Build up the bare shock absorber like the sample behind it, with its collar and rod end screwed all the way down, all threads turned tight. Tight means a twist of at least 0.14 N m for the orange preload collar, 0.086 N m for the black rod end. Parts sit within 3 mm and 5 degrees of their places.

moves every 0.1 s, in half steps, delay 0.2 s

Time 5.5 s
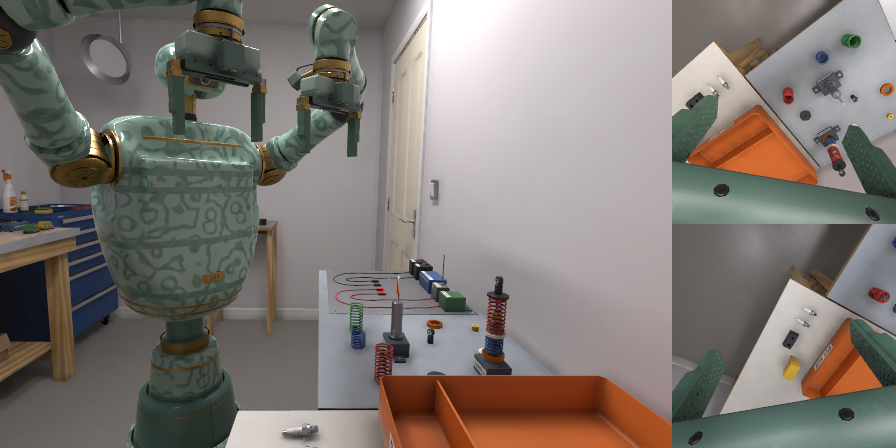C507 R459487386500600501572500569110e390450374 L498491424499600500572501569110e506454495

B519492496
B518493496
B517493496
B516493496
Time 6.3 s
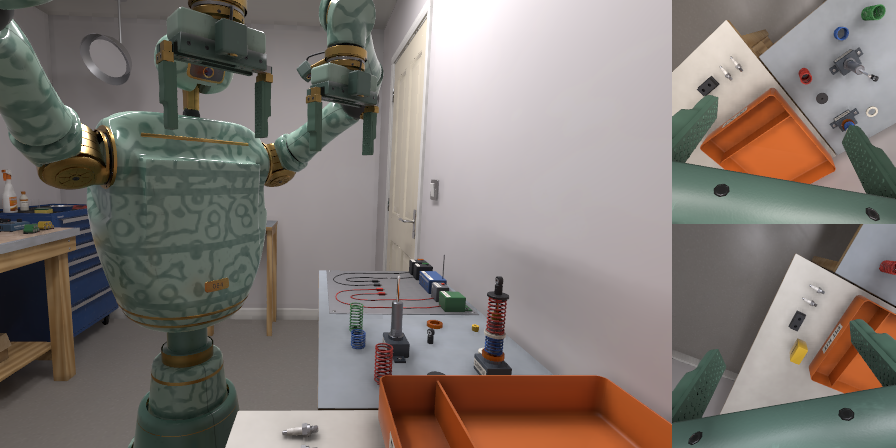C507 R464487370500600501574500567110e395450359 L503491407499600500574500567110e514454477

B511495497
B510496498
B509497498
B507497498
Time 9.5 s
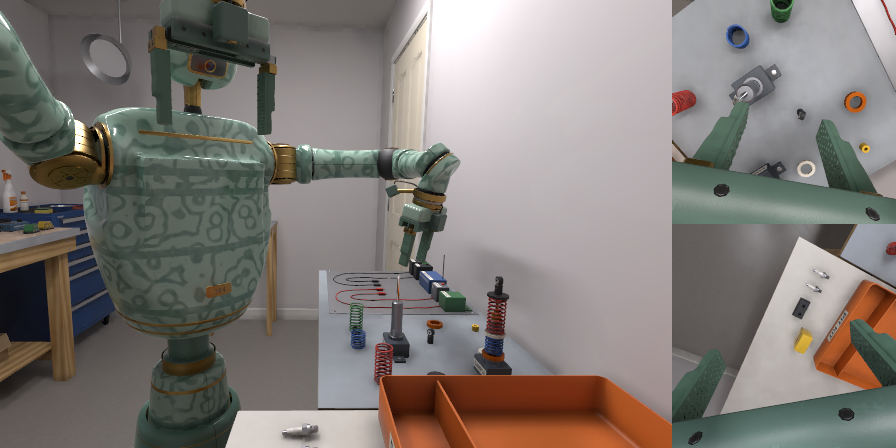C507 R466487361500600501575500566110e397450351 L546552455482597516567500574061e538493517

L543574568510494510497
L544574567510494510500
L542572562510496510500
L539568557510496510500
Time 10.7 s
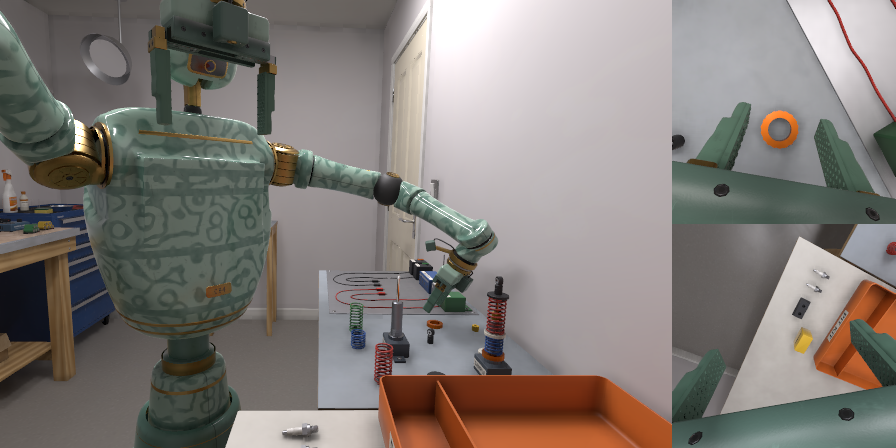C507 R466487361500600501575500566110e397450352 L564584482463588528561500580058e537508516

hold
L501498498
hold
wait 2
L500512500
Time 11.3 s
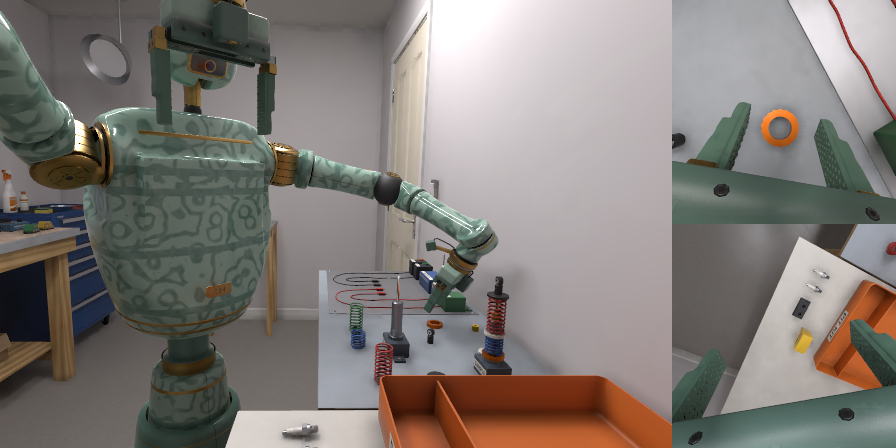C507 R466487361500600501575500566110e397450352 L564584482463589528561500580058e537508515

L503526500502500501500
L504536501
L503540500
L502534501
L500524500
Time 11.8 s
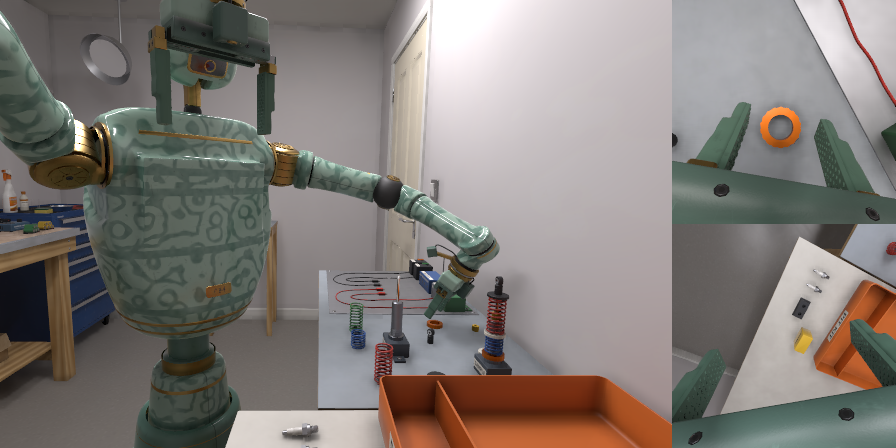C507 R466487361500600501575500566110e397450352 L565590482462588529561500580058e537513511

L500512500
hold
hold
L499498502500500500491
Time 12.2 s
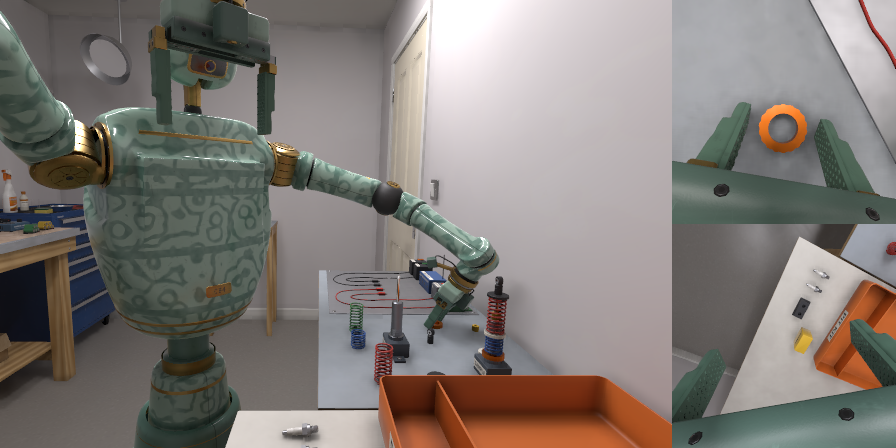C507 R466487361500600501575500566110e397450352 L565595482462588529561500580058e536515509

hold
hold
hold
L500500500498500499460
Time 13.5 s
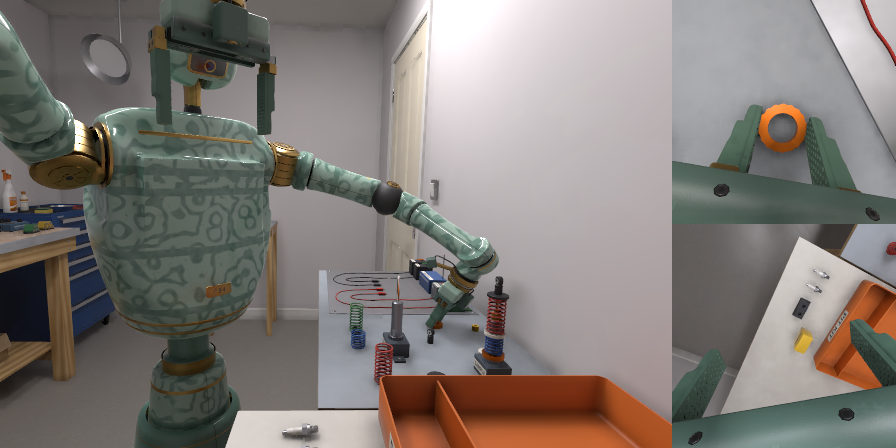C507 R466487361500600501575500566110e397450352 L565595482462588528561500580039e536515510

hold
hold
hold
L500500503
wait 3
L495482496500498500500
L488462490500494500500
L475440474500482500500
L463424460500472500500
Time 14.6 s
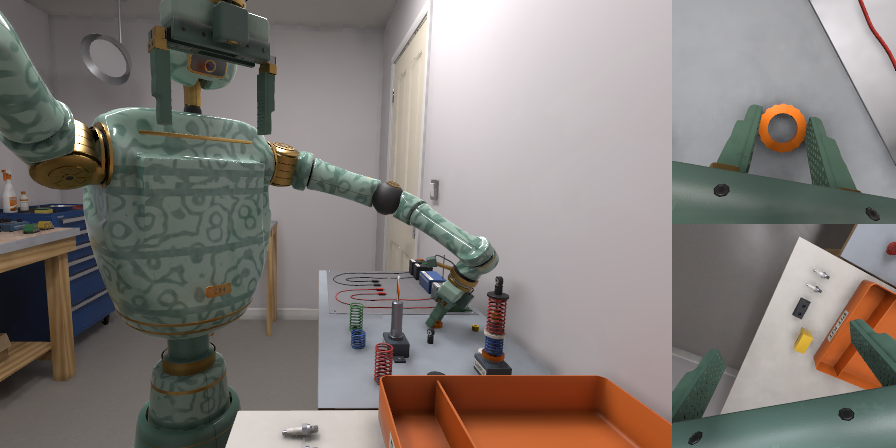C507 R466487361500600501575500566110e397450352 L565592481462588528560500580039e537512512

L455416448500464500500
L450412444499458502500
L447410442500456503500
L447410439500456503500
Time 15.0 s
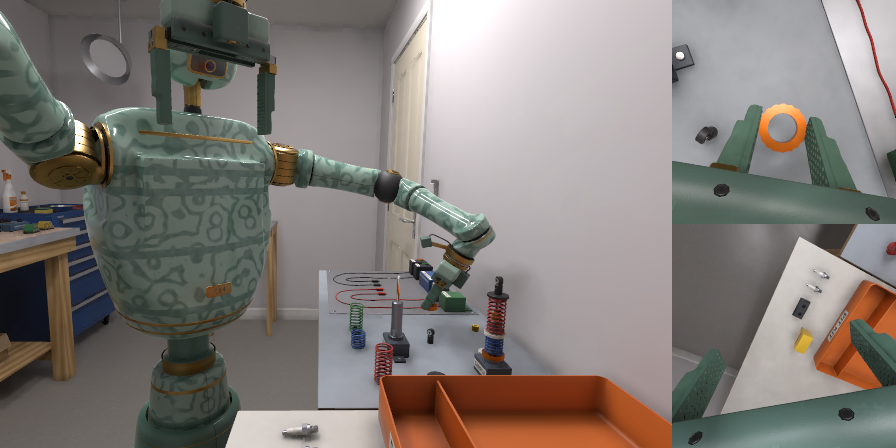C507 R466487361500600501575500566110e397450352 L556576472458589519540499592039e538503518

L446412436499454502500
L446416436499454502500
L445430435497456503500
L445446435497460503500
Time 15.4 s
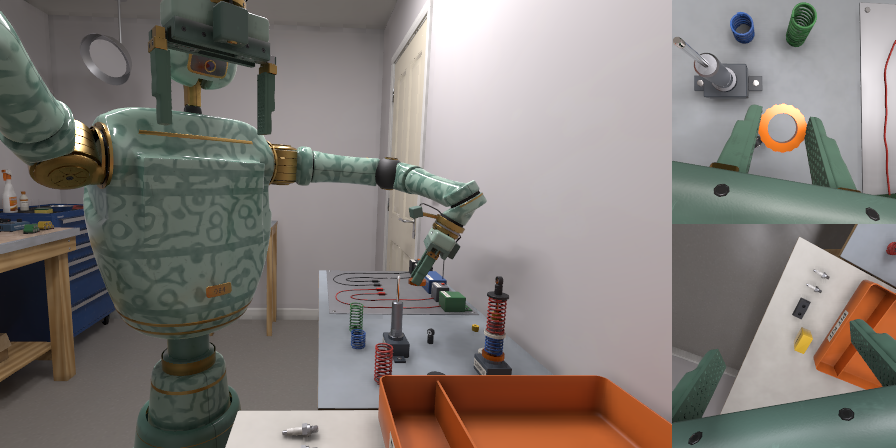C507 R466487361500600501575500566110e397450352 L545556459454589504507499600039e538494521

L452470445499468502500
L464492458499478502500
L479518475
L490538490500496500500
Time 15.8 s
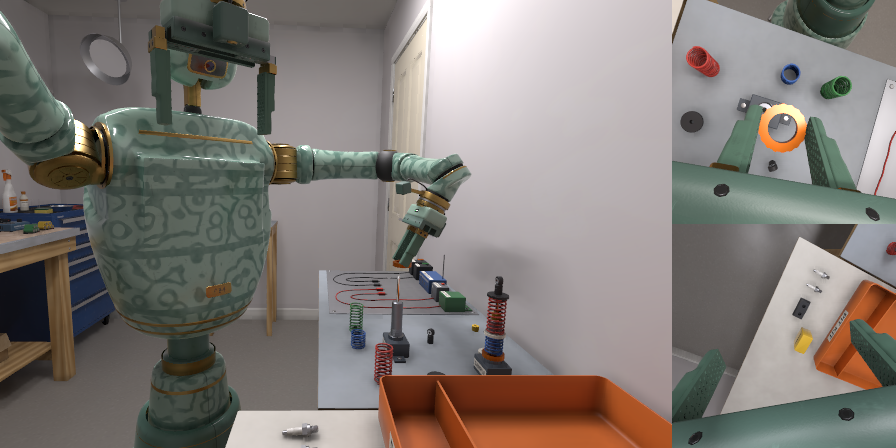C507 R466487361500600501575500566110e397450352 L534547446454589491481500598039e538492520

L498554499
L500560500
L500552500
L500538500
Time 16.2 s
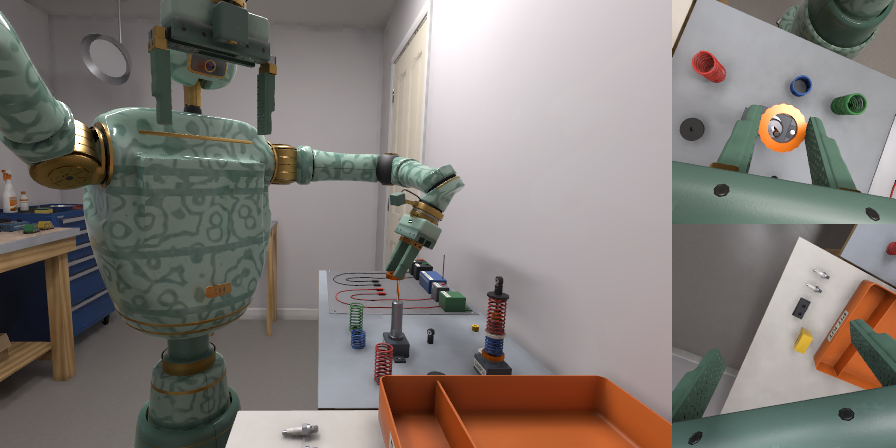C507 R466487361500600501575500566110e397450352 L532556444454588490478500597039e538497519

L500520500
hold
hold
hold
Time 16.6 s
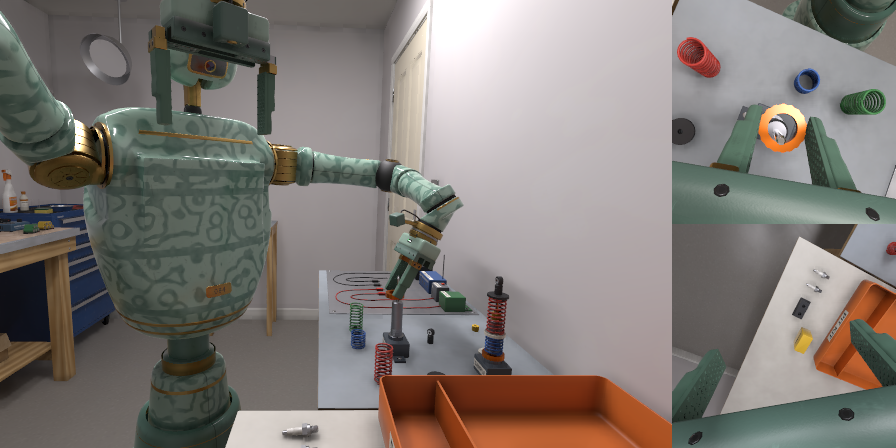C507 R466487361500600501575500566110e397450352 L532564444454588490478500597039e538499518

L506504499
L510510498
L507510498
L503510500
L500508500
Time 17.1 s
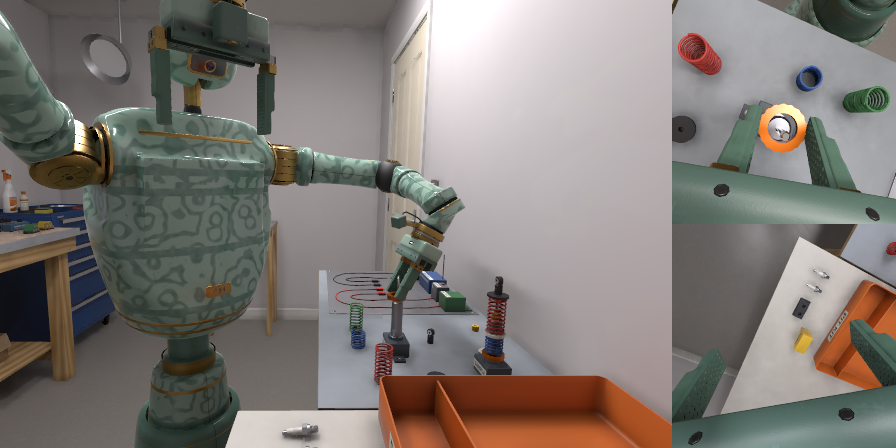C507 R466487361500600501575500566110e397450352 L534565443454588490478500597039e538500517

L499506502
L499506502
L499508502
hold
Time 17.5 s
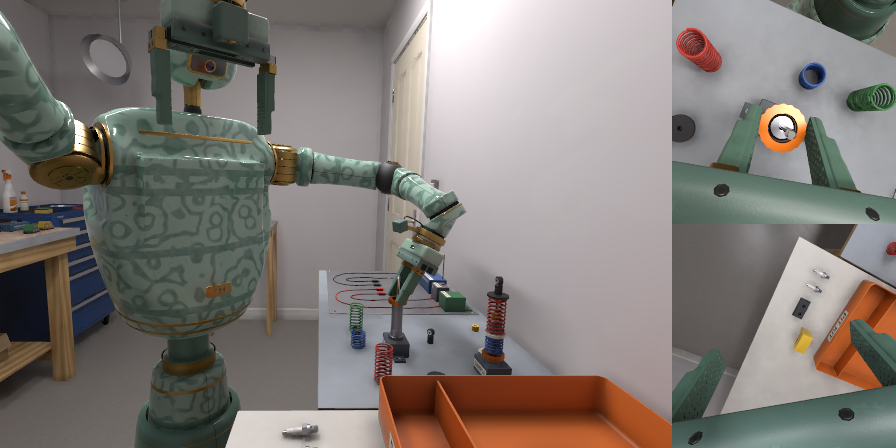C507 R466487361500600501575500566110e397450352 L534567443454588490477500597039e538501517

hold
hold
L500516500
L500532500
L498540499
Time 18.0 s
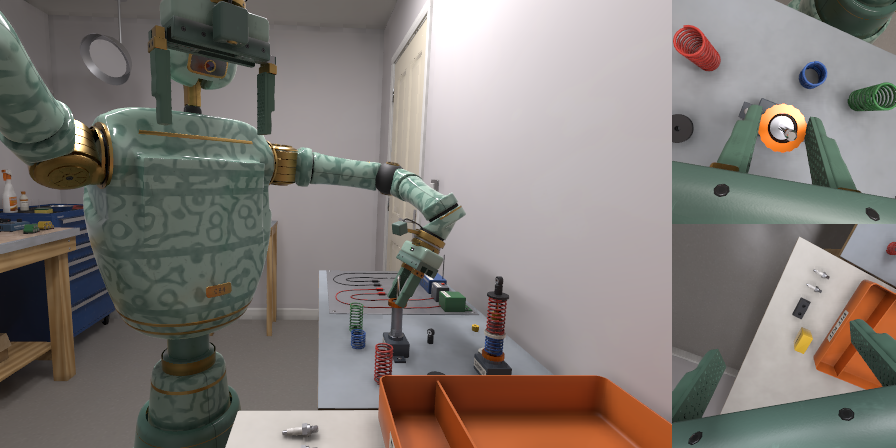C507 R466487361500600501575500566110e397450352 L534568443454588489477500597039e538502517

L500544500
L499544502e500514490
L499542502500500500500
L500530500
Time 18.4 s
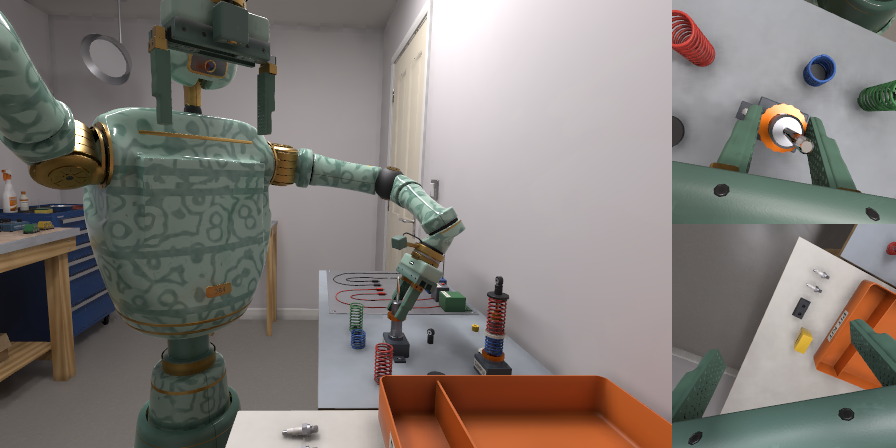C507 R466487361500600501575500566110e397450352 L534578443454588490478500597039e538506515

L500520500
L499510502
hold
hold
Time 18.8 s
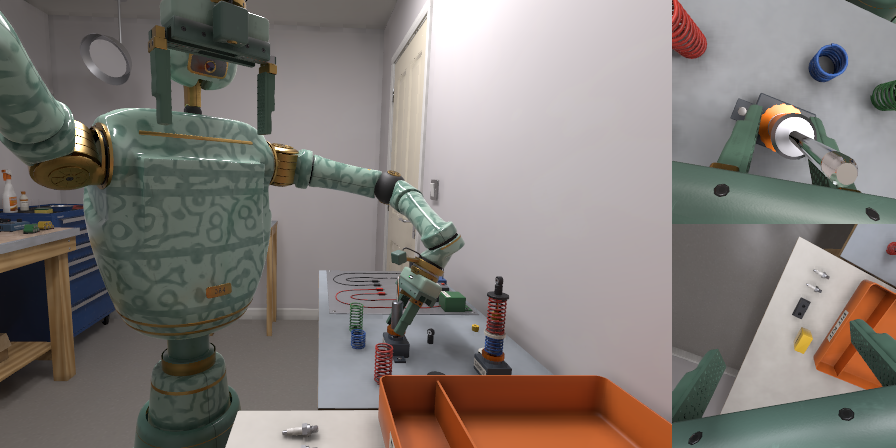C507 R466487361500600500575500566110e397450352 L534583443454588490478500597039e538507513

L499508504500540500500
L499508504500582500500
L501508506501602498500
L501506506498608499500
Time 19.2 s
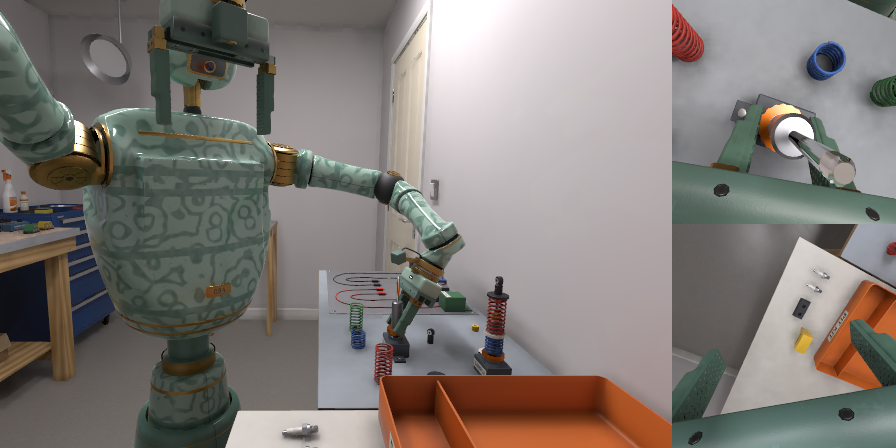C507 R466487361500600500575500566110e397450352 L534583444452588504508500600039e538508506

L503506505498610499500
L505506504498612499500
L505504504498612499500
L506504502500612500500
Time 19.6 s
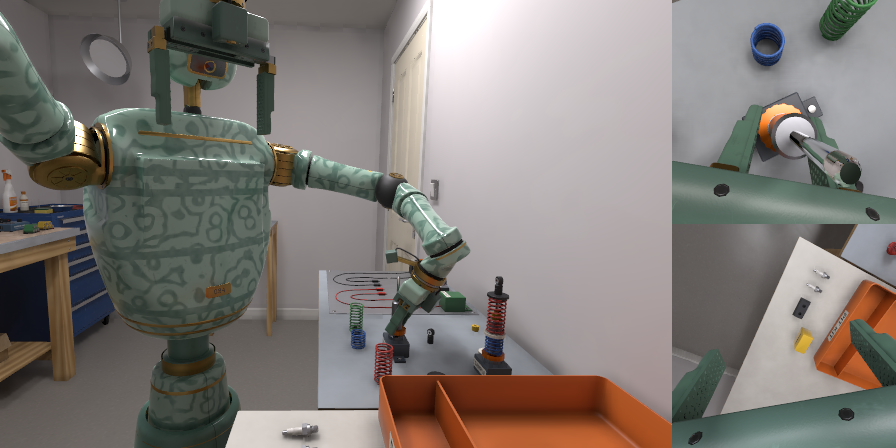C507 R466487361500600500575500566110e397450352 L534583445467588534572500570038e537509492

L506504502500612500500
L507504501500612500500
L506504499500612500500
L507502498502610501500
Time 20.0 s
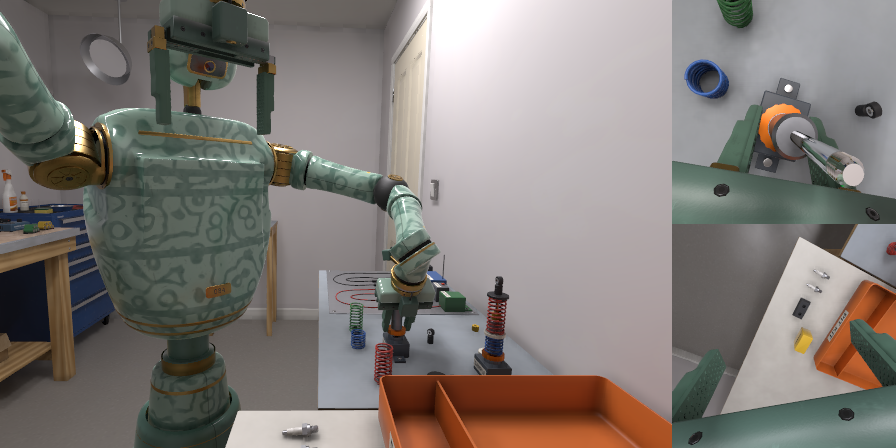C507 R466487361500600501575500566110e397450352 L535583445504588547600500492038e536511489

L505502497502610501500
L504502495500612500500
L504500495502612501500
L501500496502610501500
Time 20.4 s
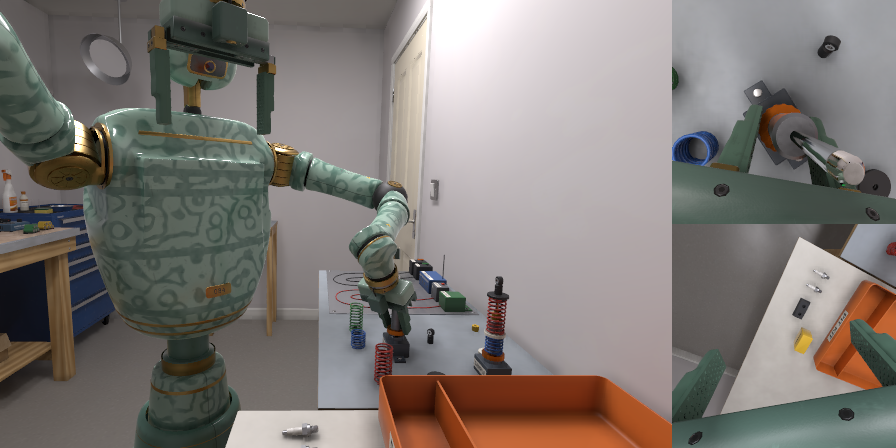C507 R466487361500600501575500566110e397450352 L536583445538588528560500420038e536517499

L499500494503610500500
L498500496503612500500
L497500495503612500500
L495498496503610500500
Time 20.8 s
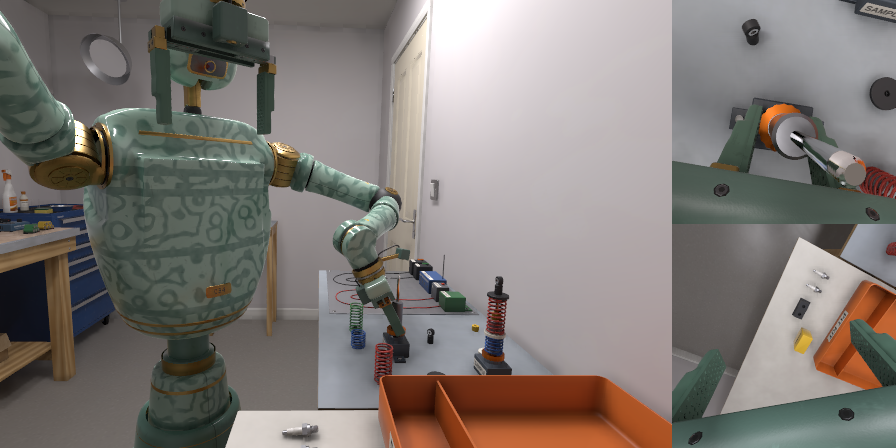C507 R466487362500600501575500566110e397450352 L537584443546588490480500402039e534518519

L493498497502604501500e490456566
L491498498502596501500e493456546
L493498499500578500500
L496496499500552500516
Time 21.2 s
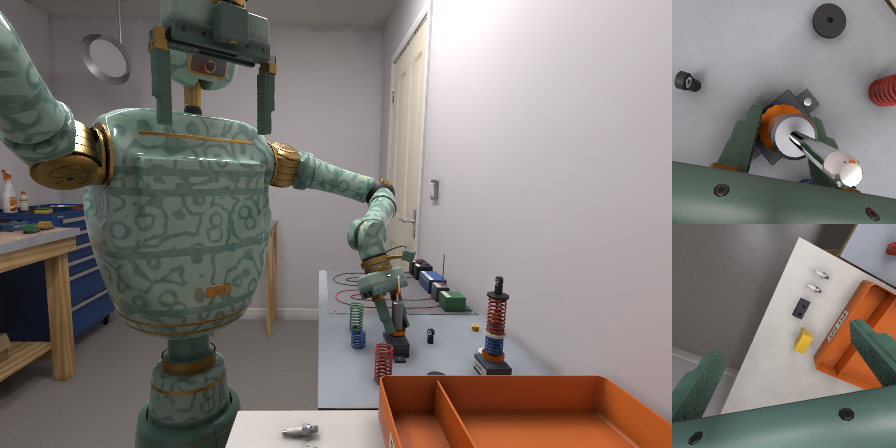C507 R466487362500600501575500566110e397450352 L536584442524588460415500447039e532509533

L496496499500528500500
hold
L502500501500478500500
L503500503501440498500e500526487
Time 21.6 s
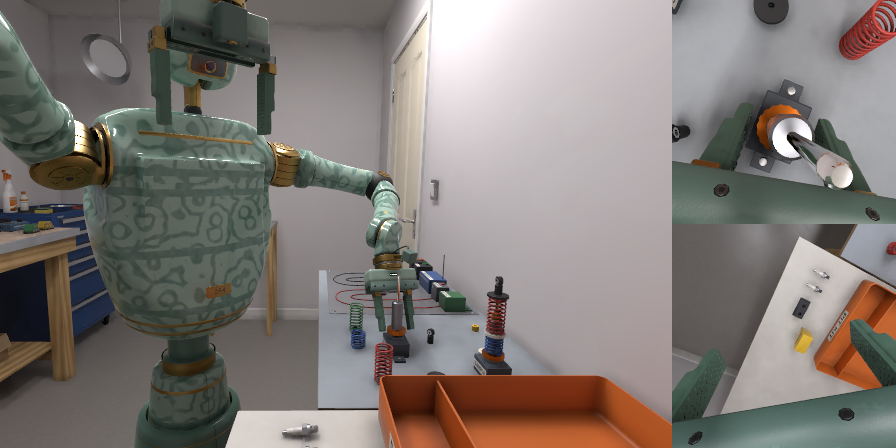C507 R466487361500600501575500566110e397450352 L535583442509588454402499479054e532507535

L503500503501414498500e500546474
L506500502498398499500
L505500504498392499500
L505498504498388499500
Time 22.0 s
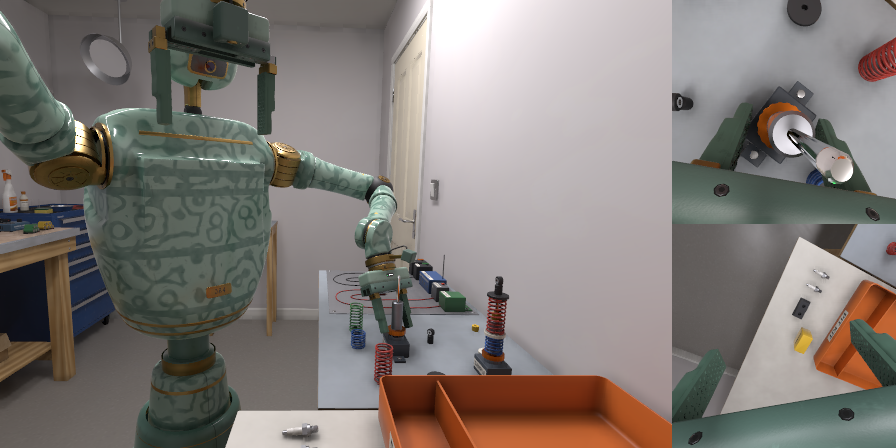C507 R466487361500600501575500566110e397450352 L536584443529589465424500435054e532515529

L503498505500386500500
L501500506501388498500
L499500504501388498500e508500401
L496500505500386500500
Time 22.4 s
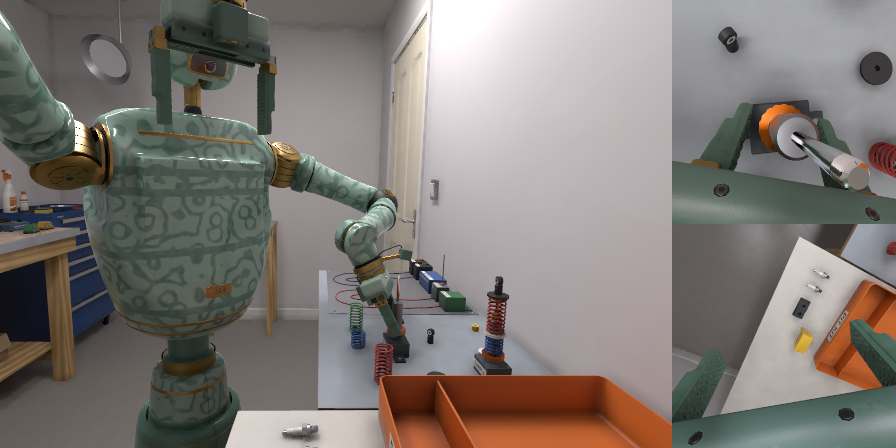C507 R466487361500600500575500566110e397450352 L537584444546589498498499400054e534523511

L496498505502386501500
L496498505502388501500
L496498505500388500500
L495500503500386500500
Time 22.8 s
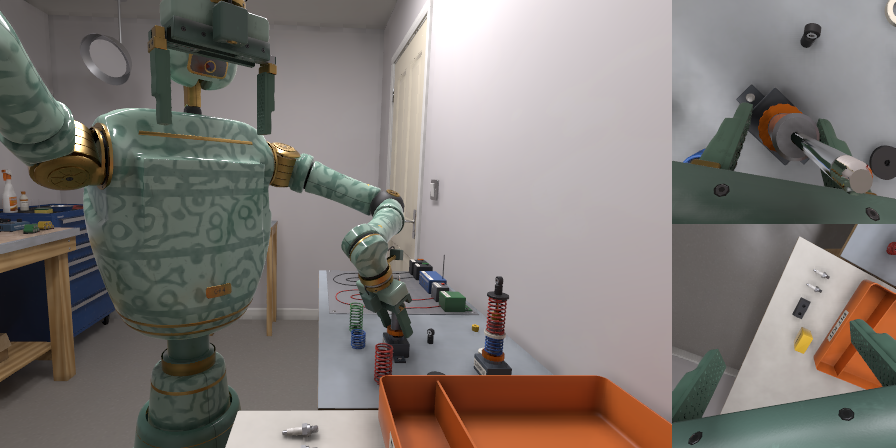C507 R466487361500600500575500566110e397450352 L536584445527588538581501442054e535517494

L492500501500386500500
L493498499498388499500e503492503
L493498499497390500500
L494502501499390502500
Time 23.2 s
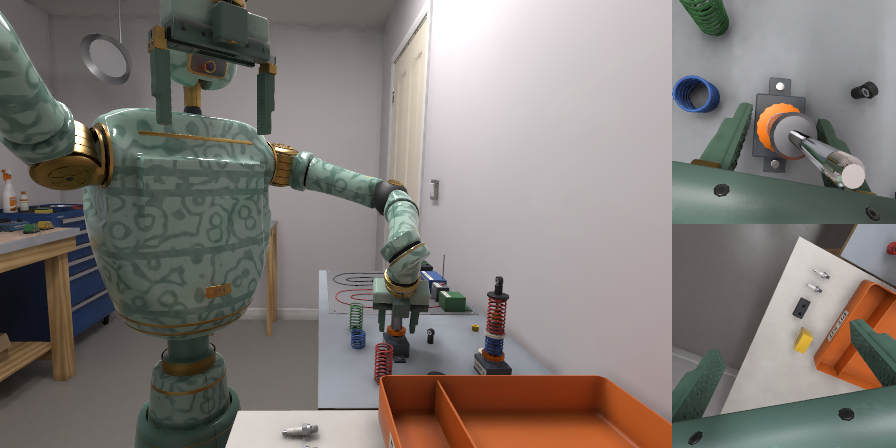C507 R466487361500600500575500566110e397451352 L535584445494588547599500514054e536513489

L497500497500388500500
L495500496500388500500
L495500496498390499500
L495500496498390499500
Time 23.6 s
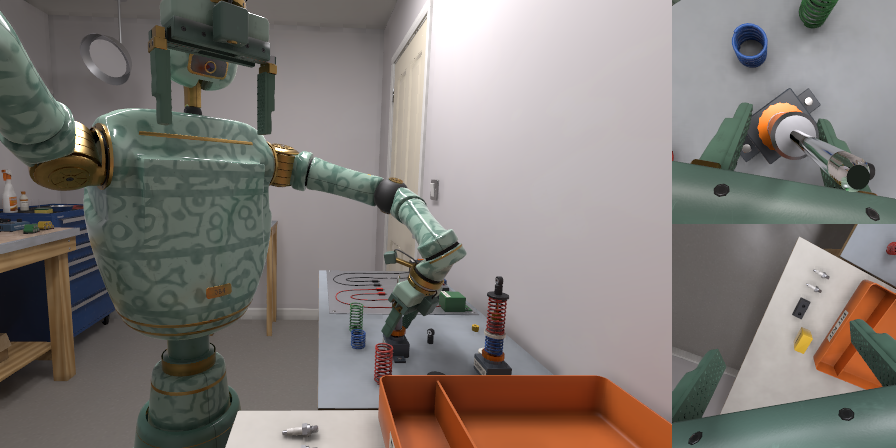C507 R466487361500600501575500566110e397451352 L534584444460588526554500584054e537512499

L498500496497404500500
L498500499499434502500
L500498500499466502480
L500498500498488499500
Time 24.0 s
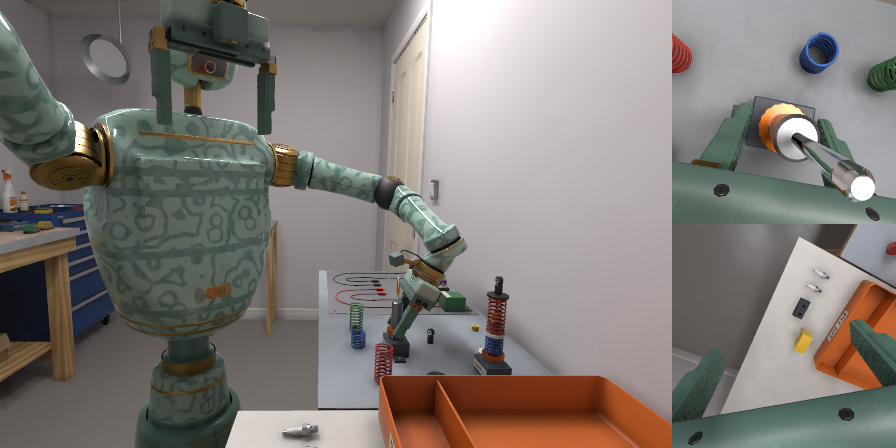C507 R466487361500600501575500566110e397451352 L534584443454588491481500598054e537511514

hold
L497500500500500500500
hold
L497500500500500500495
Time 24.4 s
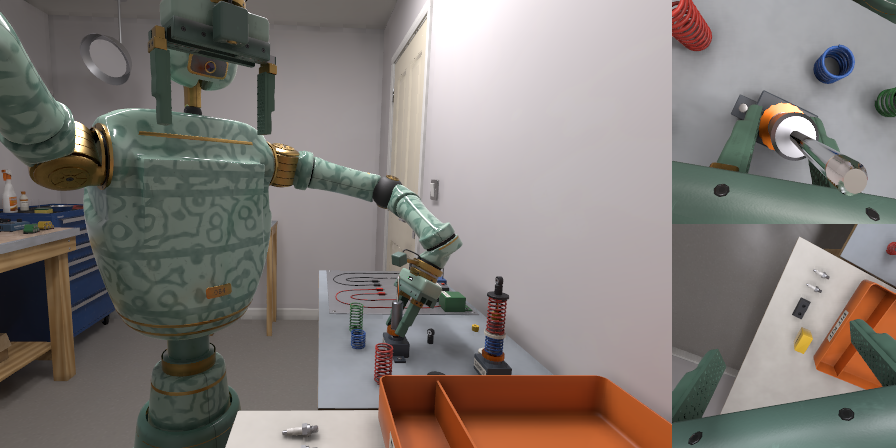C507 R466487361500600501575500566110e397451352 L534584443455588487471500596039e537511516

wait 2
L497502503500542500500
L496502505500584500500
L499502504500602500500
L501502506500610500500
L501502506500614500500
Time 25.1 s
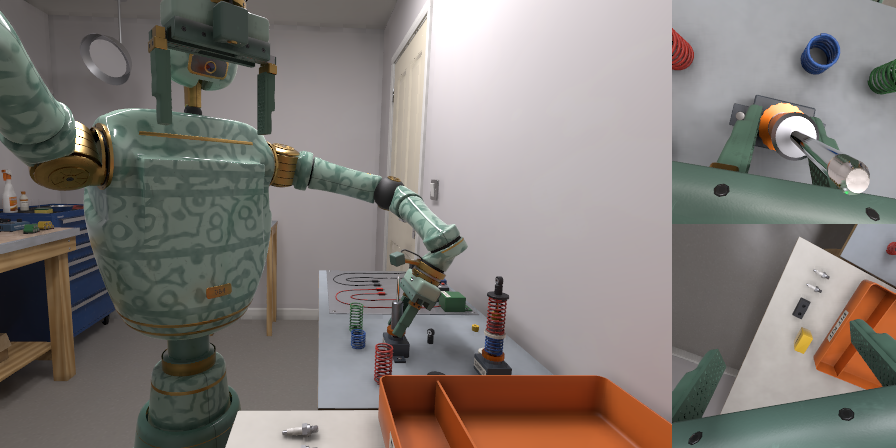C507 R466487361500600501575500566110e397451352 L534584444453588506511500599039e537512504

L503502505500614500500
L505502504500614500500
L505502504500614500500
L506502502500614500500
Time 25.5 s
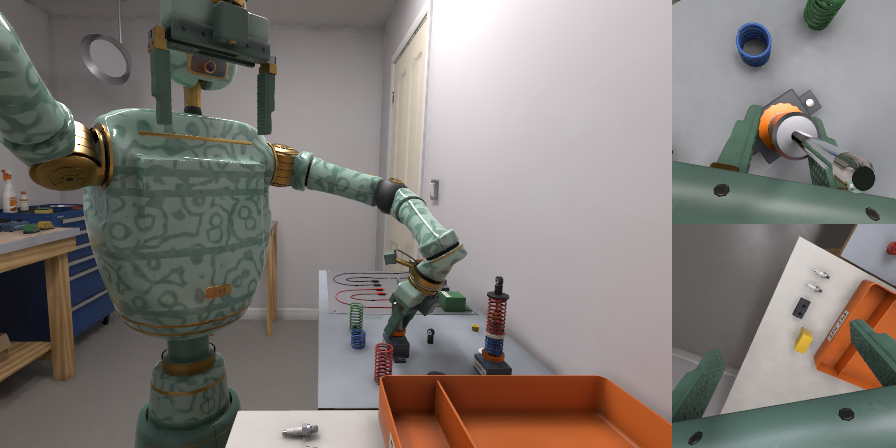C507 R466487361500600501575500566110e397451352 L534584445473588539582500557039e536513491

L507502501500612500500
L507502501500612500500
L507502498502614501500e495534535
L507500498502614501500
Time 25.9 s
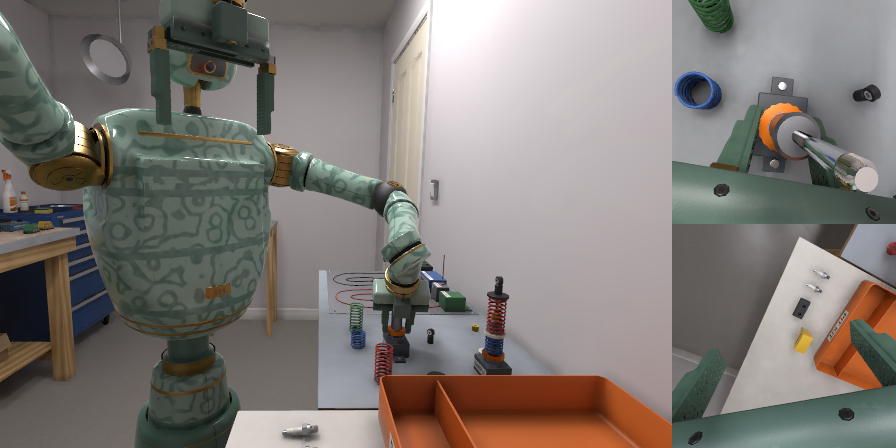C507 R466487361500600501575500566110e397451352 L535584445512588545597500475039e535516491

L505500497502612501500
L504500495503612500500
L504500495501614498500
L502500494501614498500
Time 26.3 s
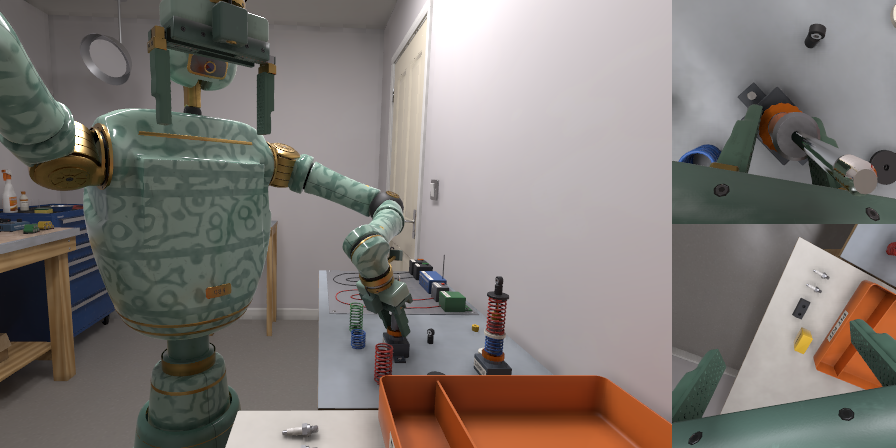C507 R466487362500600501575500566110e397451352 L536584444541589520544500410039e534524504

L499500494503612500500
L497500495503612500500
L497500495503612500500
L494498495503606500500e494450565
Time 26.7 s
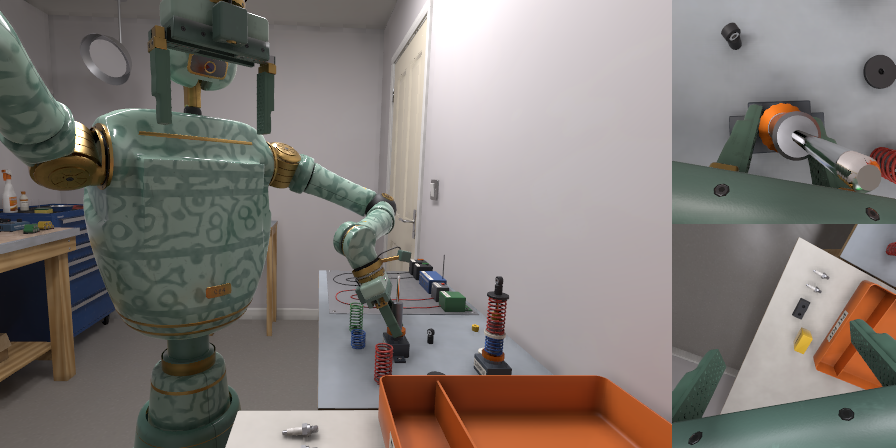C507 R466487362500600501575500566110e397451352 L536585443541588477451499413039e532520525

L493498497500598500500e496450546
L494498498500580500500
L494498498500554500515
L496496499498528499500
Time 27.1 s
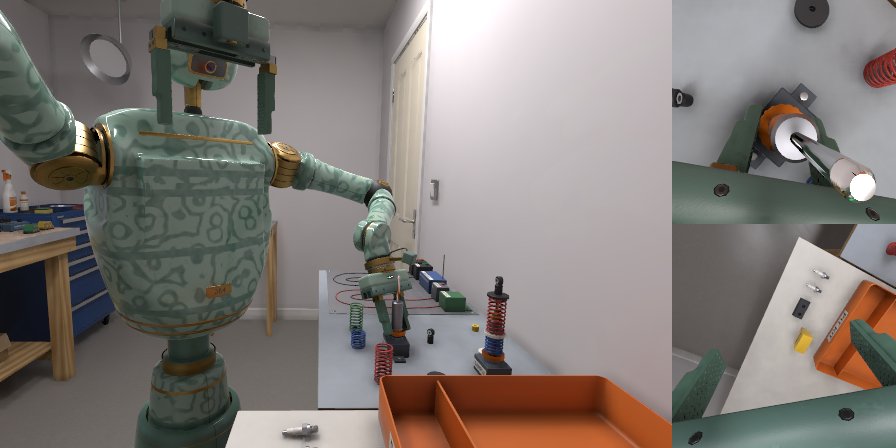C507 R466487362500600500575500566110e397451352 L536585442518588457408499461039e531511535

L500496500500510497500
L502500501501478498500
L503502503502438501500
L505500504500412500500
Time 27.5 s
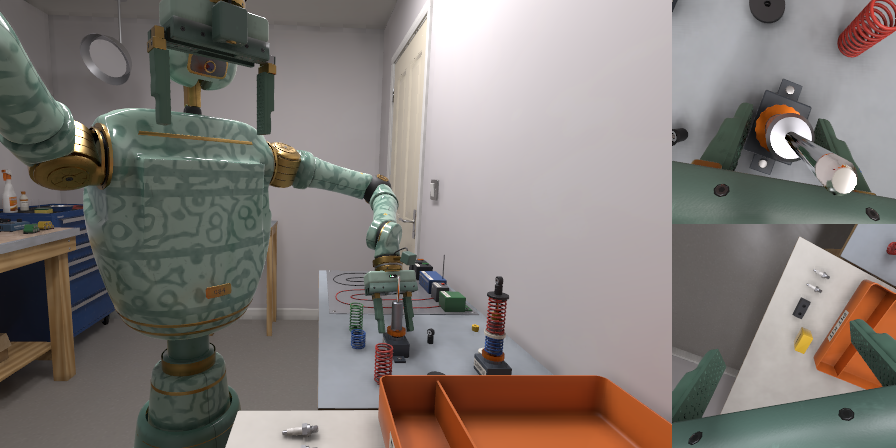C507 R466487361500600501575500566110e397450352 L535584442511588454403500477054e531511535

L506498502498402499500
L506498502498396499500
L505498504500390500500
L503498505501388498500
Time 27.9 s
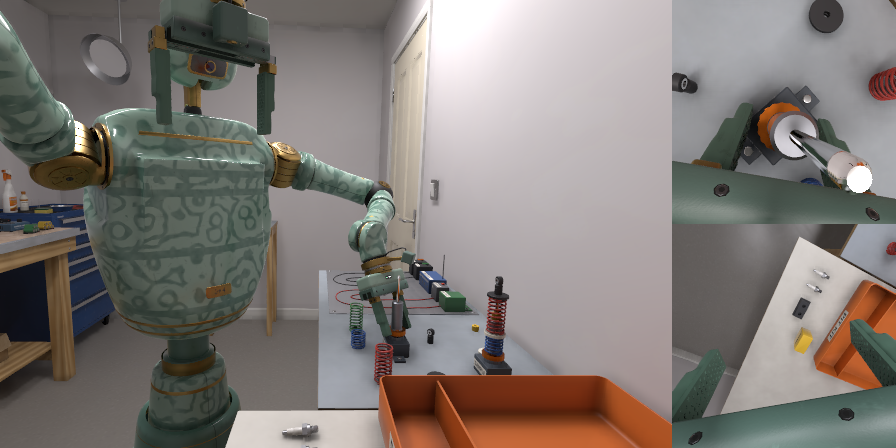C507 R466487361500600500575500566110e397450352 L536585443536589470437499422054e532518526

L501500506501388498500
L499500504501388498500
L499498504500386500500
L498498506500386500500
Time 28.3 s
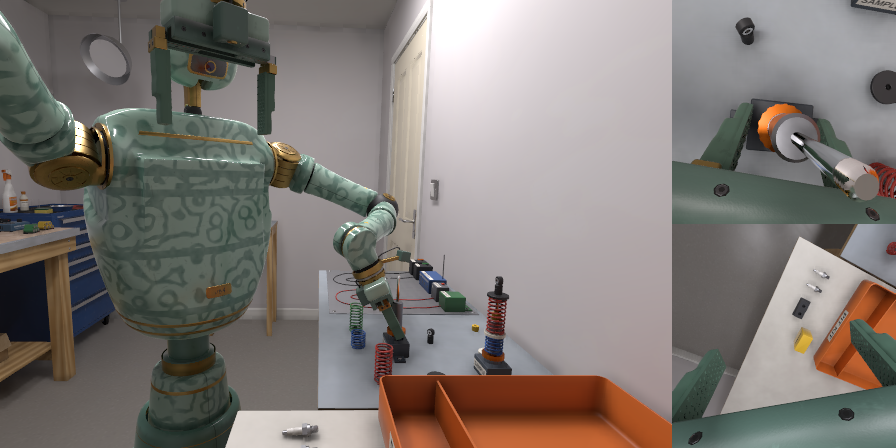C507 R466487361500600500575500566110e397450352 L536585444546589507517500401054e533524506

L496498505500388500500
L495498503500388500500
L495498503500386500500
L493500502500388500500
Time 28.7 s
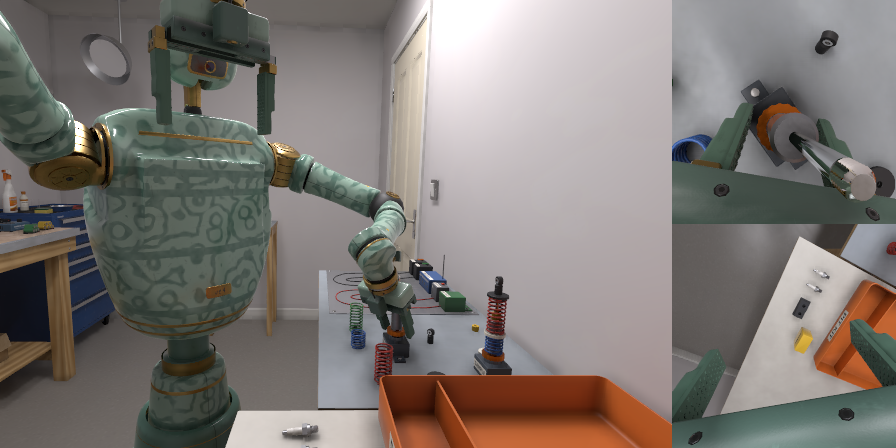C507 R466487361500600500575500566110e397450352 L536585445520588543591500458054e534518492

L493500502499388502500
L493498499499388502500e503496518
L493498499498388499500
L493500499500390500500
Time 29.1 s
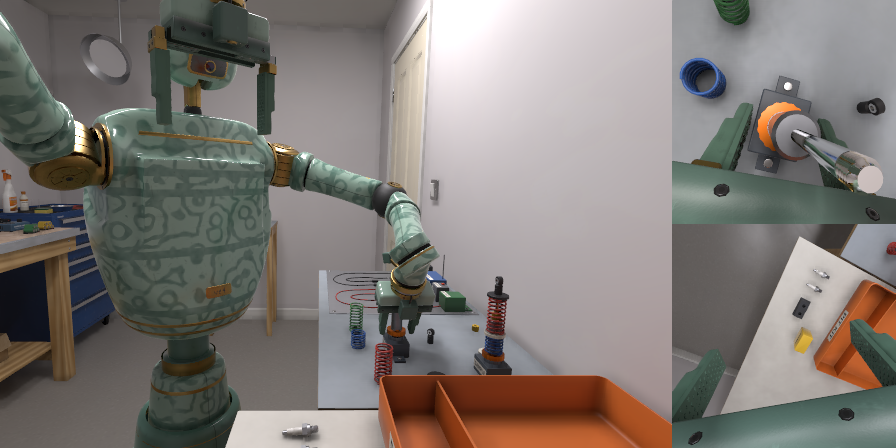C507 R466487361500600501575500566110e397450352 L535585445485588545595500532054e535514491

L495500496499390502500
L498500496497388500500
L498500496498388499500
L497498497500402500500
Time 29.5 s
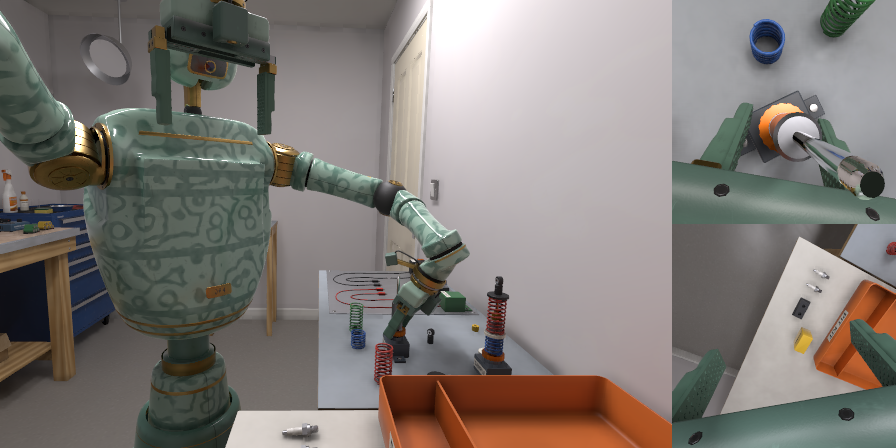C507 R466487361500600501575500566110e397450352 L534585444456588518537500593054e537514503

L498498499499432502500
L498500499497462500481
L498500499
L498498499500498500500
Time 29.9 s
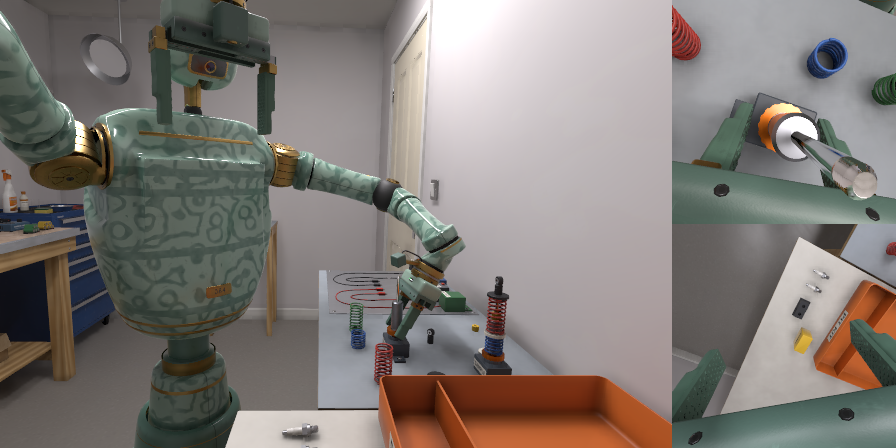C507 R466487361500600501575500566110e397450352 L534585443454588488475500597054e536513516

hold
hold
L499498502500500500495
hold
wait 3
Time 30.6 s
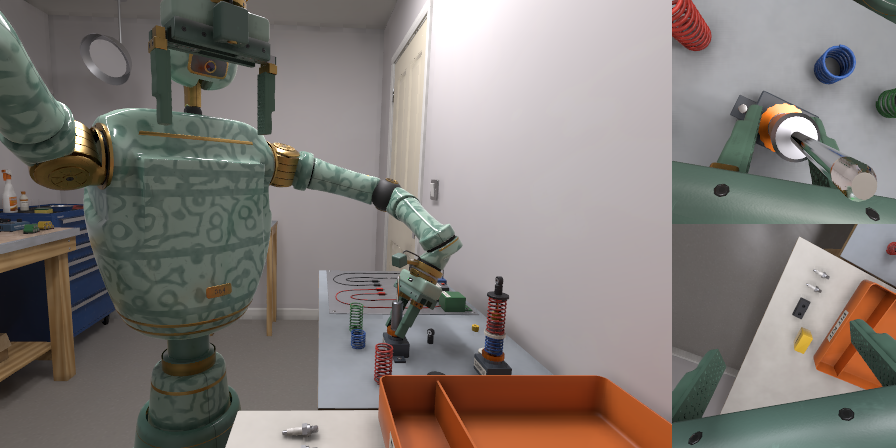C507 R466487361500600501575500566110e397450352 L534585443455588486471500596039e536513516

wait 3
L497498503500542500500
L498498506501582498500
L499498504501602498500
L501498506498610499500
L501498506497612500500
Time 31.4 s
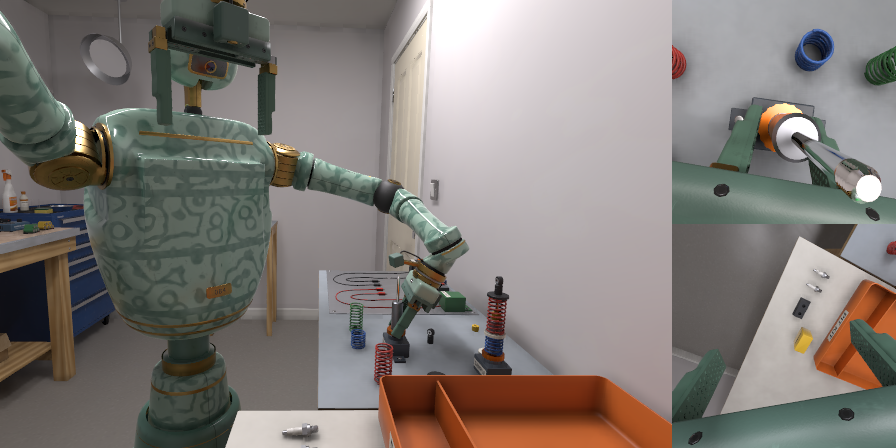C507 R466487361500600501575500566110e397450352 L534585444454588511521499598039e537514504

L503498505500614500500
L505498504500614500500
L506498502500612500500
L506498502500612500500
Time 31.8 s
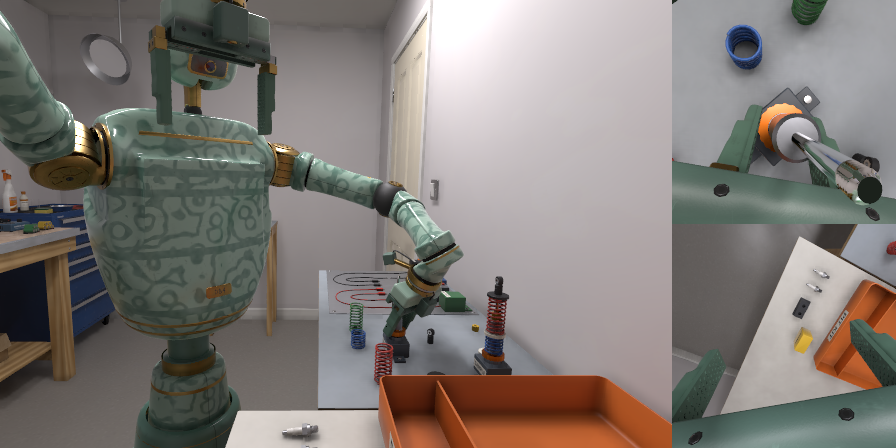C507 R466487361500600501575500566110e397450352 L534585445478588541588500547039e535515491

L507498501500612500500e495522503
L506498499502610501500
L507498498502610501500
L505498497501610498500
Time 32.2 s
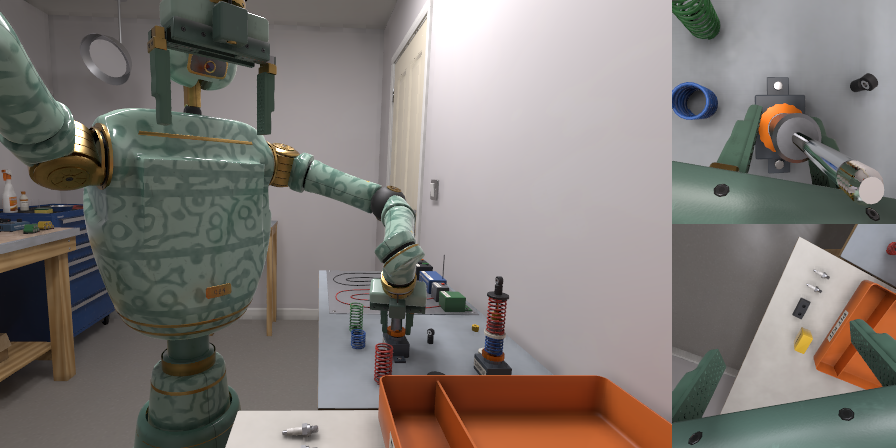C507 R466487361500600501575500566110e397451352 L535585445517589543593500464039e534519492

L504496495501610498500
L504496495503610500500
L501496496503610500500
L501496496503610500500
